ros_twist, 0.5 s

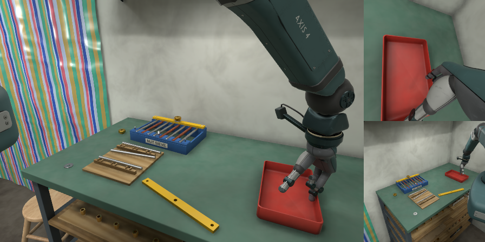R 332 -565 55, -21 42 -88, 38 -80 -47, 71, tips 15 -12 123, 16 103 125, 6 44 74. Base. Camera -112 -331 393, 93 8 -36, 9 -100 0

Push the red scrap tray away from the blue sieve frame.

twist: {linear: {x: -0.032, y: -0.064, z: 0.000}, angular: {x: 0.00, y: 0.00, z: -0.08}}
gripper: {position: 0.072}
thumb: {thumb_x: 0.000, thumb_y: 0.000, thumb_z: 0.000}
index: {index_x: -0.002, index_y: -0.002, index_z: 0.001}
middle: {middle_x: 0.000, middle_y: 0.000, middle_z: 0.000}
cmd_vel: {linear: {x: 0.000, y: 0.000}, angular: {z: 0.000}}
